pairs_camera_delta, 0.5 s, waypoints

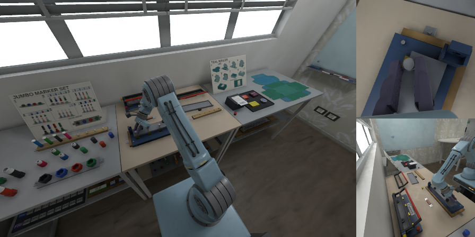R -271 75 756, -44 90 7, -80 -43 42, 18. Head -23 46. Camera 669, 0 -70 -72

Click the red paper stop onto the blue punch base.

position x=+1 y=-11 z=-10 rotation rx=+0.0 ry=+0.4 rz=+0.3 grip=+5 | head pan=+0.1 tilt=+0.0
